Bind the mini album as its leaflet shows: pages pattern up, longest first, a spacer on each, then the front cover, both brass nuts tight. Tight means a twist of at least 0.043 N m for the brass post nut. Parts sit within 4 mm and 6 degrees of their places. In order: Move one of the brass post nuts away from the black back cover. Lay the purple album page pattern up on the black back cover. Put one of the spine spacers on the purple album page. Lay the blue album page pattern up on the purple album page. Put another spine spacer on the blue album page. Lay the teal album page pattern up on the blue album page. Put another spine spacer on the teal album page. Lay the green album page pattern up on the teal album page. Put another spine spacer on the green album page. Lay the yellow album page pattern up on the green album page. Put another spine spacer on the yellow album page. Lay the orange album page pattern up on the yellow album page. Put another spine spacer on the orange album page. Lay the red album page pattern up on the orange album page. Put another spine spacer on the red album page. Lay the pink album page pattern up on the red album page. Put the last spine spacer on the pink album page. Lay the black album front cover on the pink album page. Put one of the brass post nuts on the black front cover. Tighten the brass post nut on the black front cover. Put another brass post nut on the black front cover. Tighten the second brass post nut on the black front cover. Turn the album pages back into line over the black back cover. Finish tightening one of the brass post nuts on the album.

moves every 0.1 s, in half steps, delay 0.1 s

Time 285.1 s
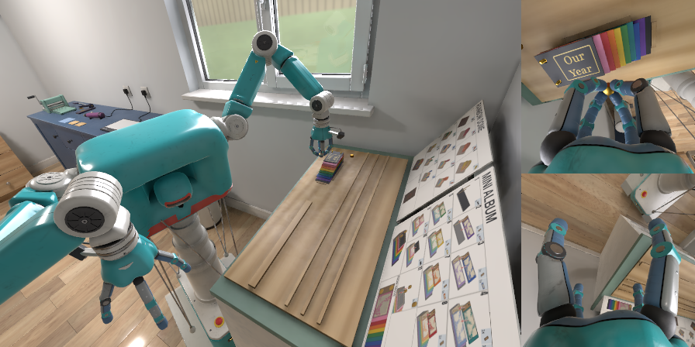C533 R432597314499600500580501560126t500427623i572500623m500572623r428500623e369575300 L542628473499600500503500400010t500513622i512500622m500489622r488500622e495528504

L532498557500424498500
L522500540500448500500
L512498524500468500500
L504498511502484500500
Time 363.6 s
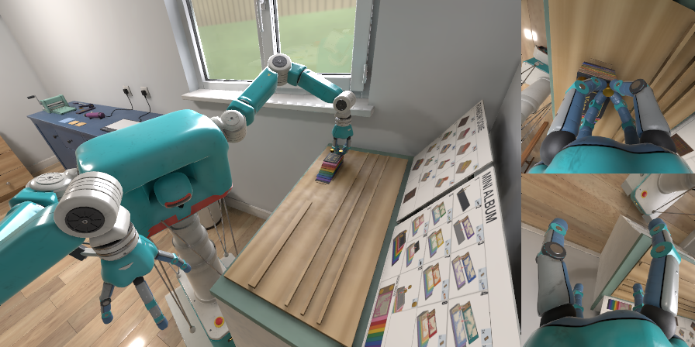C533 R432597314499600500580501560126t500427623i572500623m500572623r428500623e369575300 L564633480499600500592500539010t500512622i512500623m500489623r489500623e507551514

L500498502500608500500
L500498502500568500500
L500498502500526500500t500494497i489501495m501509495r511501495
Lt500495497i491501496m501507496r509501496
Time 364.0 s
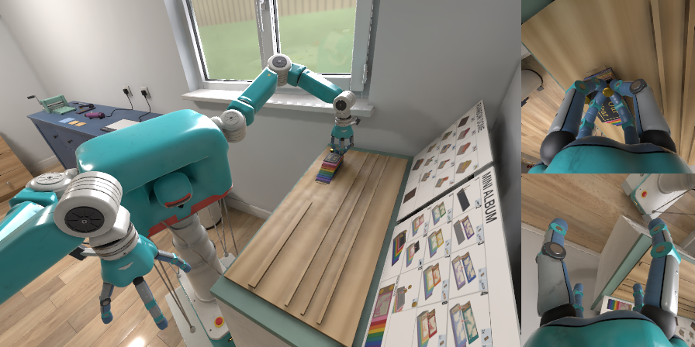C533 R432597314499600500580501560126t500427623i572500623m500572623r428500623e369575300 L564633481500600501598500478010t500512622i512500623m500489623r489500623e507551514

Lm501507496
Lt500496498i493500497m501506497r507500497
Lt500498499i497500499m500502499r502500499
Lt500501500i501500500m500499500r499500500
Lt500502500i502500500m500498500r498500500
Lt500503500i503500500m500497500r497500500
Lt500503500i504500500m500497500r496500500
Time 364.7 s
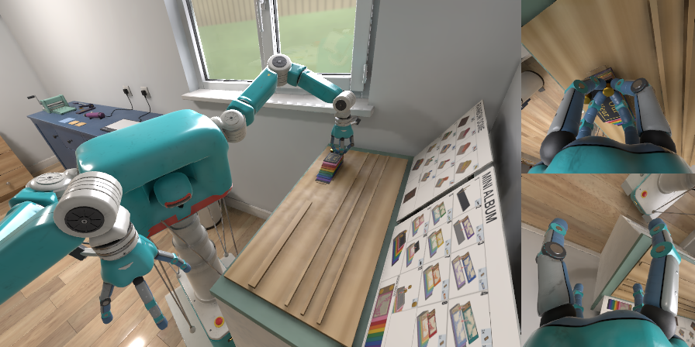C533 R432597314499600500580501560126t500427623i572500623m500572623r428500623e369575300 L564633481500600501597500478015t500515623i514500623m500487623r487500623e507551514

L498500500t500502500m500497500
hold
Lr497500501
L500498502r496500501
hold
L500496500
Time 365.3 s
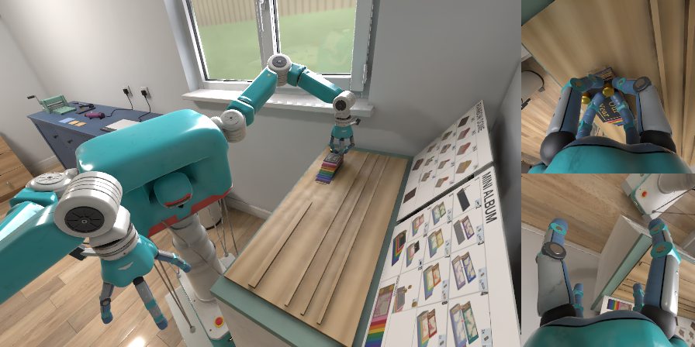C533 R432597314499600500580501560126t500427623i572500623m500572623r428500623e369575300 L564633481500600501597500477020t500517623i517500623m500484623r484500623e507551514

L500496500500492500500r497500501
L500494500500452500500
L500494502500408500500i501500500m500499500r499500500
L498492502500386498500
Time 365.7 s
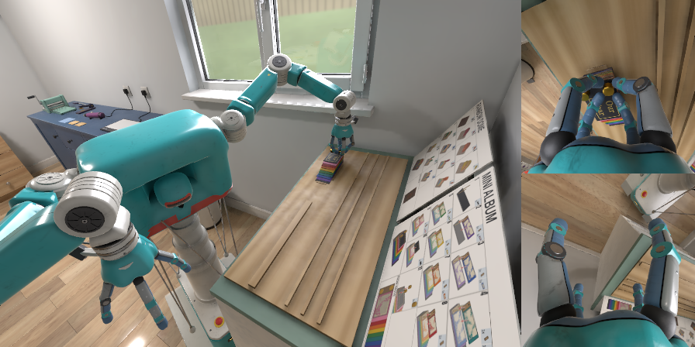C533 R432597314499600500580501560126t500427623i572500623m500572623r428500623e369575300 L564633481500600501600500501020t500517623i517500623m500484623r481500623e507551514

L500492500500382498500t500501501
L500494500500382498500m500499501r501500500e500500502
L500498500500384500500t500501500
L498498500500384500500
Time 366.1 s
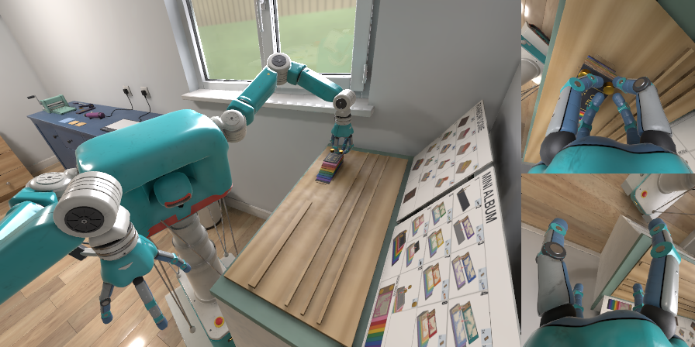C533 R432597314499600500580501560126t500427623i572500623m500572623r428500623e369574300 L564632481500600500564500577022t500518624i518500623m500482623r482500623e507550514

L498498502500382498500
L500498502500380498500
L500498502500384500500
L500498500500382500500
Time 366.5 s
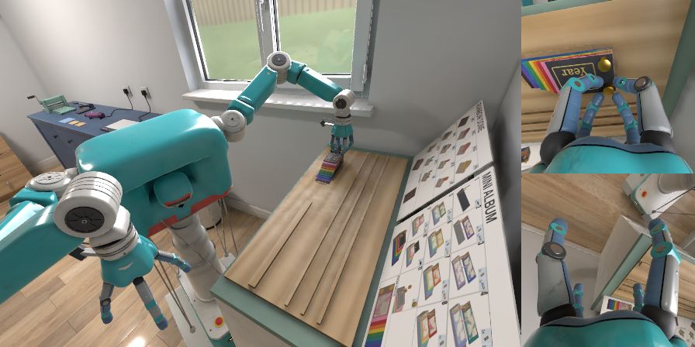C533 R432597314499600500580501560126t500427623i572500623m500572623r428500623e369574300 L564632481500600500482500598023t500518623i518500623m500482624r482500623e507549513

L500498500500382498500
L500496500500382498500
L498496502500382500500
L500498502500384500500
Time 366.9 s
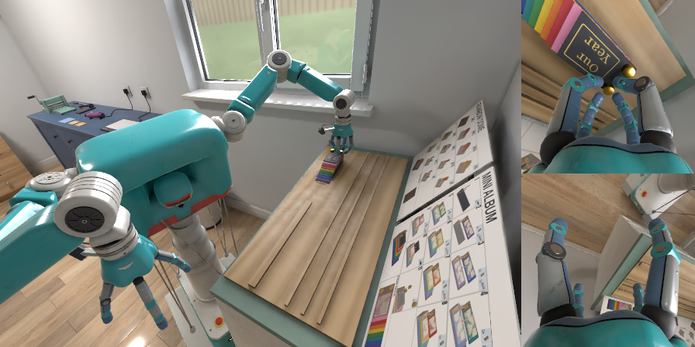C533 R432597314499600500580501560126t500427623i572500623m500572623r428500623e369574300 L564632480500600500413500549023t500518623i518500623m500482624r482500623e507547512

L500498502500382498500e500500500
L500498500500382498500
L498496500500382498500
L498498502500382500500
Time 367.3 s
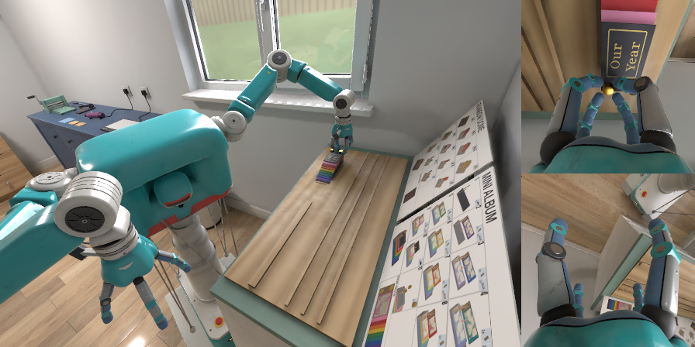C533 R432597314499600500580501560126t500427623i572500623m500572623r428500623e369574300 L564632481500600500406500466023t500518623i518500623m500482624r482500623e507547512

L500502502500382500500
L500502502500382498500
L500502502500390498500
L498500500500430498500r499500500
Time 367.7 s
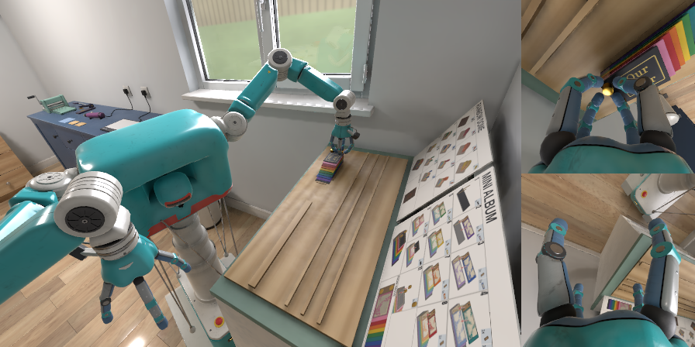C533 R432597314499600500580501560126t500427623i572500623m500572623r428500623e369574300 L564633481500600500465500406023t500518623i518500623m500482624r482500623e507545510

L500498500500474500500
hold
L500498502
Lt500496500i495500500m500505500r504500500
L498498502i494500500m500506500r505500500
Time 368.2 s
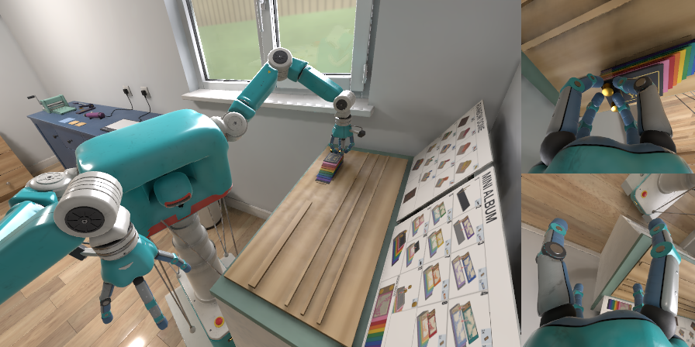C533 R432597314499600500580501560126t500427623i572500623m500572623r428500623e369574300 L564633481500600500486500401023t500518623i518500623m500482624r482500623e508545510

Lt500495500m500506499r505500500
L498498502t500495500i494500499m500507499r505500500
Lt500495500i499500499m500502499r505500500
Lt500501500r505500500
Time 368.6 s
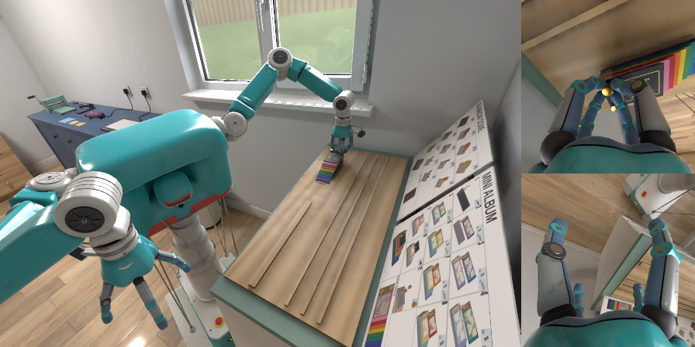C533 R432597314499600500580501560126t500427623i572500623m500572623r428500623e369574300 L564633481500600500486500401013t500513623i514500624m500487624r487500623e507545510

Lt500497498i494500497m500505497r504500498
Lt500494496i488500495m500511495r508500495
Lt500492496i487500494m500512494r509500494
Lt500493497m500511495
